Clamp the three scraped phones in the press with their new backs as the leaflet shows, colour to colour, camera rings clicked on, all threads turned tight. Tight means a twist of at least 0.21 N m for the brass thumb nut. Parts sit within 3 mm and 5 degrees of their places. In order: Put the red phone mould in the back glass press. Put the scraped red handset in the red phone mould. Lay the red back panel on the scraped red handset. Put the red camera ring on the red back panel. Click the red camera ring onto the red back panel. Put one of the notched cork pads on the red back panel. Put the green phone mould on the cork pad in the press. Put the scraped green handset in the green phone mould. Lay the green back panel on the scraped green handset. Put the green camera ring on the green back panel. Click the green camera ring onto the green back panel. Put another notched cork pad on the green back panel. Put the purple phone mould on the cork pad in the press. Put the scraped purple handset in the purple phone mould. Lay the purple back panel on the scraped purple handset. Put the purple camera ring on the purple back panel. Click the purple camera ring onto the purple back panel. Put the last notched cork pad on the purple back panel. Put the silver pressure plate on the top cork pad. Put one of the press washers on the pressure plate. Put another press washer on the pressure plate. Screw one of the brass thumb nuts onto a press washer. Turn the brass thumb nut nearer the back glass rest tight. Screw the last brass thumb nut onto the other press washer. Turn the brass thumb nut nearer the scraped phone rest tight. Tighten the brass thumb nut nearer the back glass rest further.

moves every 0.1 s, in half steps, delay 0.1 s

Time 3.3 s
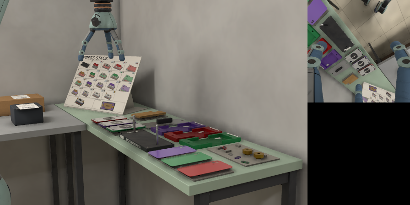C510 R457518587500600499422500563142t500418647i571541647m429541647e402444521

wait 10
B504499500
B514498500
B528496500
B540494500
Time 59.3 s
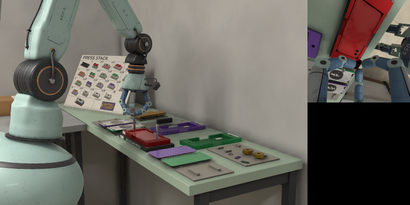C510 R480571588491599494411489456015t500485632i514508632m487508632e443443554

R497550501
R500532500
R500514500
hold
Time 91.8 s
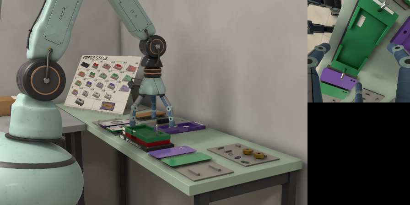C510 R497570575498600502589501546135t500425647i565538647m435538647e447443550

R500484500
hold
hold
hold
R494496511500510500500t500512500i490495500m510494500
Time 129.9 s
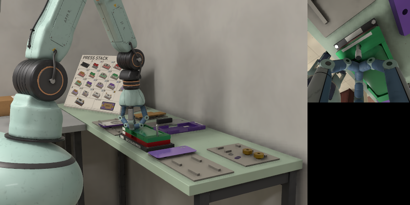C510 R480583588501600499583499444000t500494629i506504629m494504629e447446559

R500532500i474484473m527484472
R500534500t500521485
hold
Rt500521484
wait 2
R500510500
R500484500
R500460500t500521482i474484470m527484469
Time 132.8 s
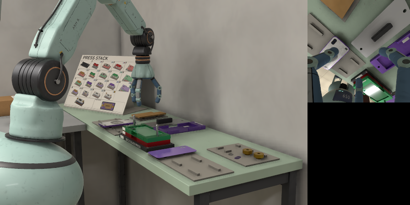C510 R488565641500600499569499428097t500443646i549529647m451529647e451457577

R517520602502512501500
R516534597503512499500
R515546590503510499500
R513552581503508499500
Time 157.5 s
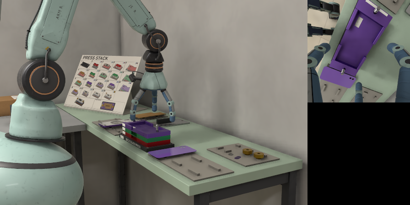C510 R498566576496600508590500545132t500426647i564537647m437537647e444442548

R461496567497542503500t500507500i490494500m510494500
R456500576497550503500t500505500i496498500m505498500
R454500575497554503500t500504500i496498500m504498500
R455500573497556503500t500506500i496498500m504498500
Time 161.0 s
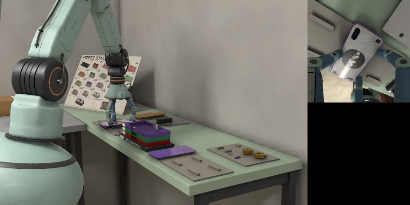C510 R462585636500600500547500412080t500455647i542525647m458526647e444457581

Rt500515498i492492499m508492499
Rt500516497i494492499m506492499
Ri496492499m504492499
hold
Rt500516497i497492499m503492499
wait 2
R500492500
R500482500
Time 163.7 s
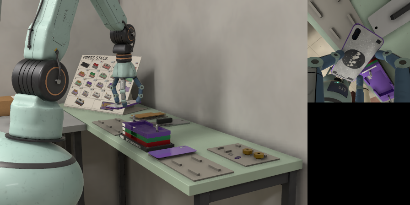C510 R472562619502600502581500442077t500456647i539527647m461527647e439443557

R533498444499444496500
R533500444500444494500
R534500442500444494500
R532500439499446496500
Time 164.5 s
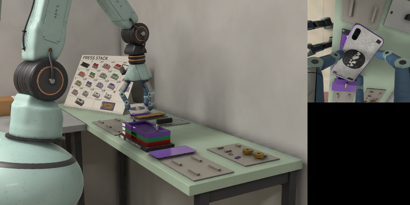C510 R488561591505600507597493525077t500456647i539527647m461527647e435439546

R523520459498470495500
R515530476499482497500
R507538487
R503534497
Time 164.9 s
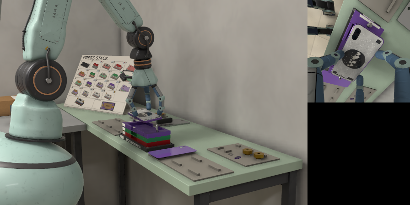C510 R493565582506599508588491547077t500456647i539527647m461527647e437440546

R500520500
R500506500
hold
hold
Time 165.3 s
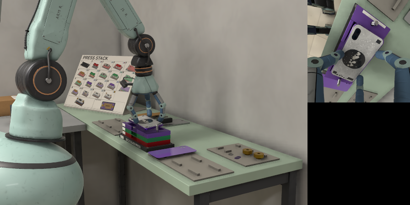C510 R493570582506599508588491547077t500456647i539527647m461527647e441441548

hold
R498502499
R498504499498500499500
R500508500
R500510500
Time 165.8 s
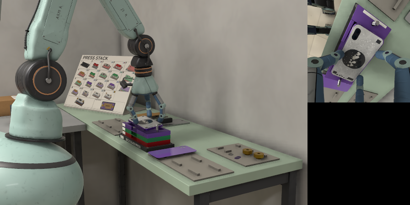C510 R493571581507600507588491547077t500456647i539527647m461527647e441441549

R501506498
R501502496
R501502498496500499500
R500504500492500497500
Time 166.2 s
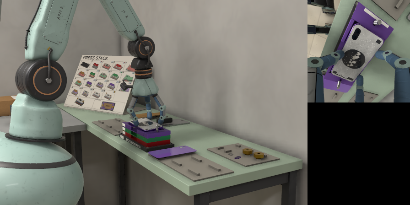C510 R493572581507600507588491547077t500456647i539527647m461527647e442442549

R497506501
R496506501
R498508499
R500508500
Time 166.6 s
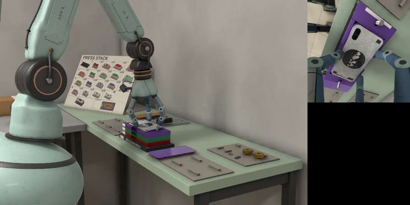C510 R493574581508600504588491547077t500456647i540527647m461527647e443442550

hold
hold
R500500500
hold
hold
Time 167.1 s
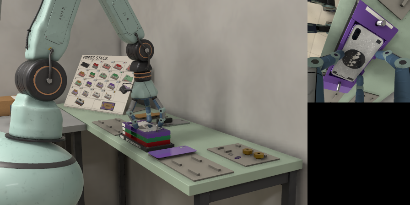C510 R493575581508600504588491547077t500456647i539527647m461527647e444442551

hold
Rt500503500i498496500m502496500
R500498500t500499500i500500499m500499500
R500488500t500498500i502501500m498501500
R500476500t500496500i504503500m496503500
R500464500t500489500i509504501m491504500
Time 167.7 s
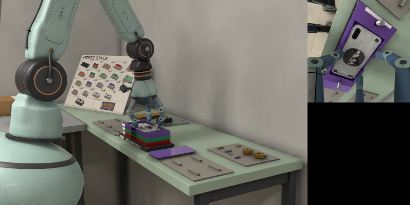C510 R493574581508600504588491547077t500455647i539526646m461526647e443442551

R500460500i507502500m493502500
R500472500i505500500m495500500
Rt500498499
hold
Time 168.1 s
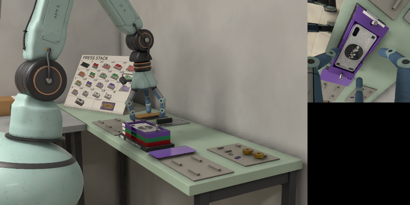C510 R493567581508600504588491547095t500445647i548529647m453529647e438440547

Ri501499500
R501500498
R506494489500510500500
R513490475502524501500
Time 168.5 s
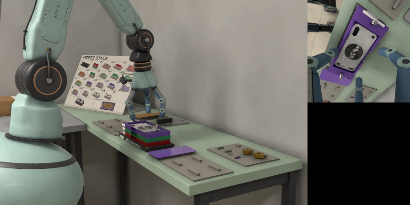C510 R493566581508600504588491546096t500444646i548528647m452528647e438440547

R520494461503538503500
R524498449502550505500
R528500446502556505500
R526500450501556504500
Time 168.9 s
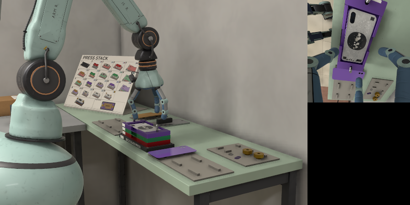C510 R498565572506600504598493517096t500444646i548528647m452528647e438440545

R524500451501558504500
R523500453501558504500
R522500455501556503500
R524500456501556503500
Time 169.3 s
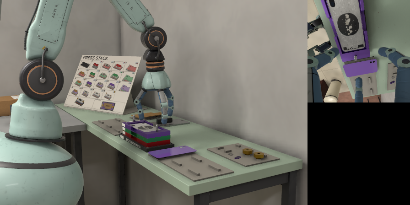C510 R503565561504600502596497473096t500444646i548528647m452528647e441440545

R524500456501556504500
R523500453499558504500
R524500451499556504500
R526502450499554504500
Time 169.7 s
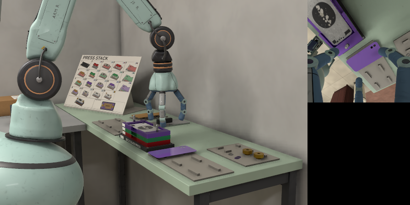C510 R508565551502600502576499435096t500444646i548528647m452528647e445441544

R526510452499550502500
R522520457499542502500
R515538469499526502500
R510554483498510499500
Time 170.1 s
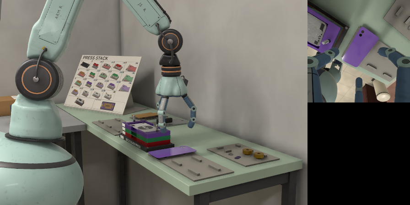C510 R513568541500600501549501413096t500444646i548528647m452528647e451443542

R506562489498502499500
R502558494
R501536496
hold
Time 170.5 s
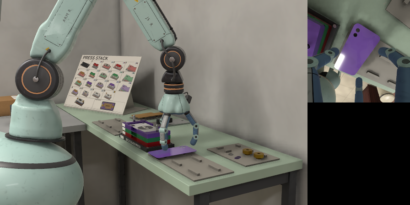C510 R514581539500600500547500412096t500444646i548528647m452528647e462448543

hold
hold
R500510500
R500520500
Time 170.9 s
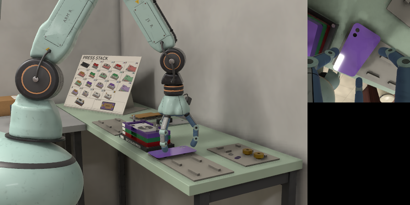C510 R514581539500600500547500412096t500444646i548528647m452528647e463448543

R500522500
R500518500
R500510500
R500504500
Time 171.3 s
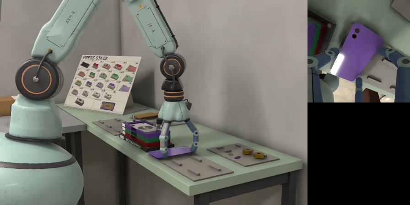C510 R514586539500600500547500412096t500444646i548528647m452528647e466450543

hold
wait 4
Rt500511500i493496500m507495500
hold
Rt500510500i493496500m507495500
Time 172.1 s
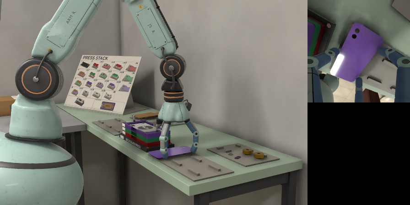C510 R514586539500600500547500412092t500447647i547527647m453528647e466450543

Rt500509500i493496500m507495500
Rt500509499i493496499m507495499
Rt500510499i493495499
Rt500512498i496496499
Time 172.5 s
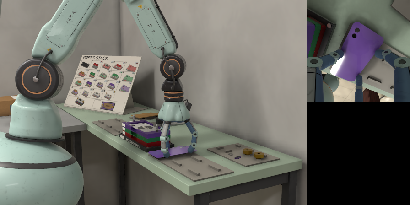C510 R514586539500600500547500412078t500455647i540524647m459524647e466450543

Ri499496500m503495500
Rm502495500
Rt500512498i500495500m501495500
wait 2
R500492500
R500482500
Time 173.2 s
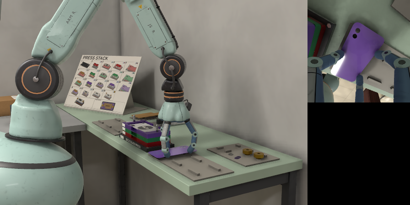C510 R514586539500600501547500412076t500456647i539525647m461525647e466450543

R500470500
R500460500
R500458500
R500464500
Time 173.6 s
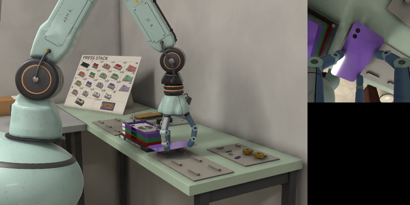C510 R514580539500600500547500412076t500456647i539525647m461526647e461448542

R500478500
hold
hold
hold
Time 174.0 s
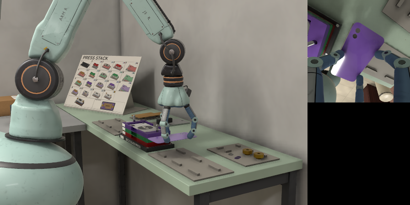C510 R514575539500600500547500412076t500456647i539525647m461526647e458446542

R500474500
R499448502500496500500
R495446507500486500500
R492456516500474500500
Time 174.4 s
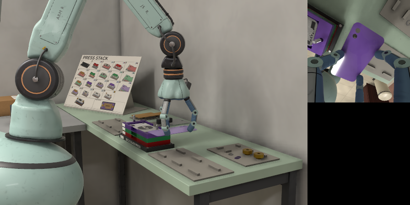C510 R514568539501600500549500413076t500456647i539525647m461526647e453444542

R487472531501464498500
R481484542501458498500
R474494548501452498500
R476498549501448498500
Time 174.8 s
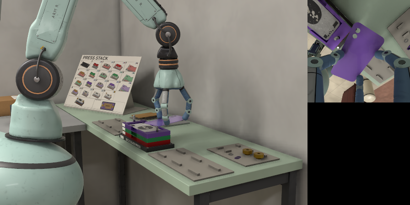C510 R510562546502600501571499430076t500456647i539525647m461526647e446441543

R476500549501446498500
R477500547499448497500
R476500544499448497500
R478500545501446498500
